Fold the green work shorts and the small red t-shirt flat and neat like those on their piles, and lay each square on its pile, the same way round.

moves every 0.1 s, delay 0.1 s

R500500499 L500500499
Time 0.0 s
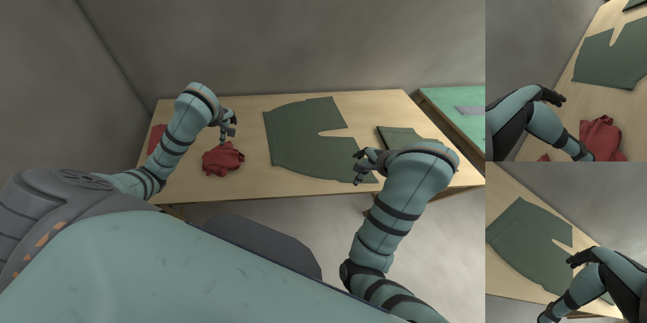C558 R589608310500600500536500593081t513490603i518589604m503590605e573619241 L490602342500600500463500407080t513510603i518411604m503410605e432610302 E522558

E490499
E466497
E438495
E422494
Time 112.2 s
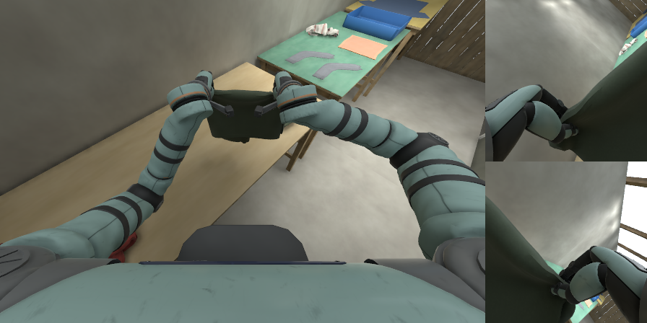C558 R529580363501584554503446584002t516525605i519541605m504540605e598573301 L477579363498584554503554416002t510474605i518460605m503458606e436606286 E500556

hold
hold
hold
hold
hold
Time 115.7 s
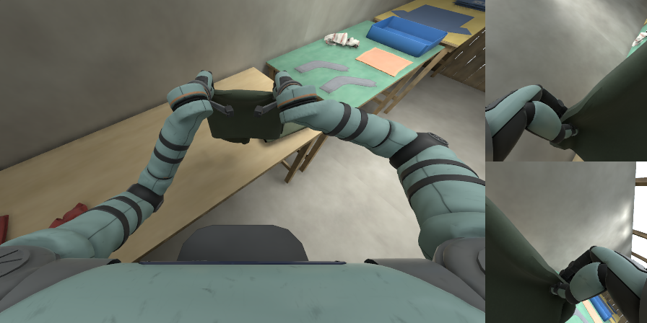C558 R529580363502584554503446584002t517526605i519541605m504540605e598574301 L477579363498584554503554416002t510474605i518460605m503458606e437606286 E500556

B526437535
B526435536
B526435536
B527435537
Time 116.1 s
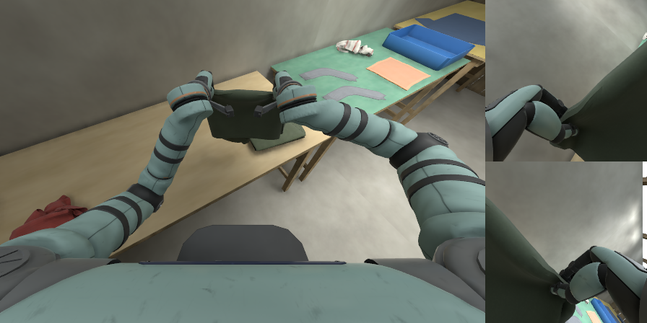C558 R529580363502584554503446584002t517526605i518541605m504540605e598573301 L477579363498584554503554416002t510474605i518460605m503458606e436606286 E500556

B526435536
B526435536
B526436535
B525438534
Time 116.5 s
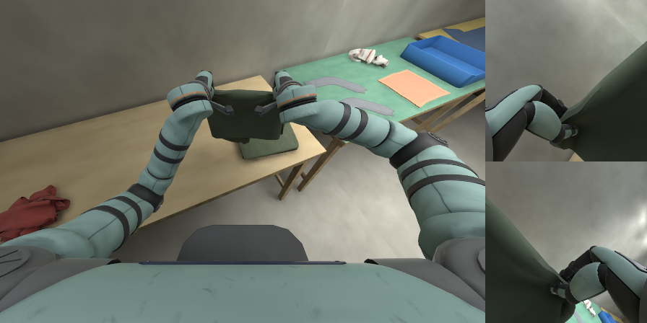C558 R529580363501584554503446584002t517526605i518541605m504539605e598574301 L477579363498584554503554416002t510474605i518460605m503458606e436606286 E500556

B524441533
B523444532
B521447530
B519450528
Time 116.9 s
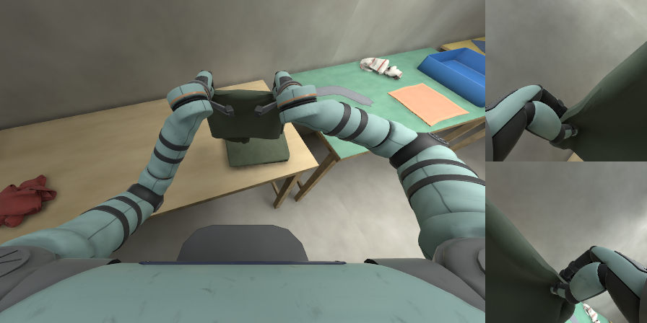C558 R529580363501584554503446584002t518526605i518541605m504539605e597573301 L477579363498584554503554416002t509474604i518460605m503458606e436606286 E500556

B518454525
B516458523
B514463520
B512469517
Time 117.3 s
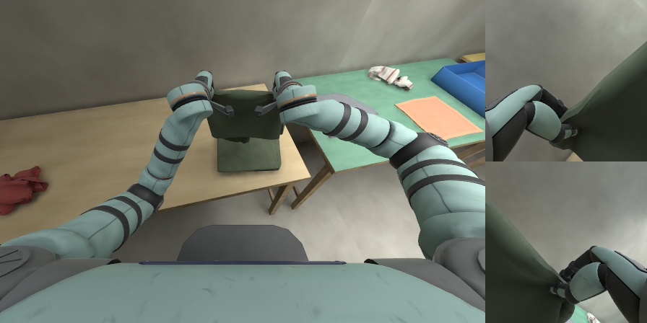C558 R529580363501584554503446584002t518526605i518541605m504539605e597573301 L477579363498584554503554416002t509474604i518460605m503458606e435606286 E500556

B510474514
B508479512
B506485509
B503492505
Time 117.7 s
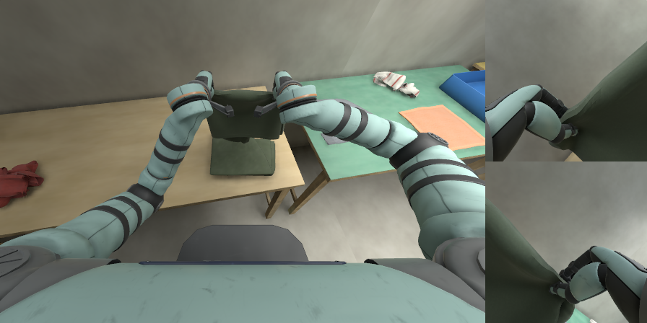C558 R529580363501584554503446584002t518526605i518541605m504539605e597573301 L477579363498584554503554416002t509474604i518460605m503458606e436606286 E500556

hold
hold
hold
hold
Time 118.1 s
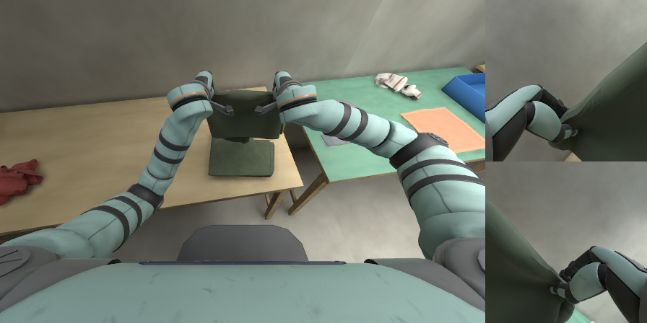C558 R529580363501584554503446584002t518526605i518541605m504539605e598573301 L477579363498584554503554416002t509474604i518460605m503458606e436606286 E500556

hold
hold
hold
hold
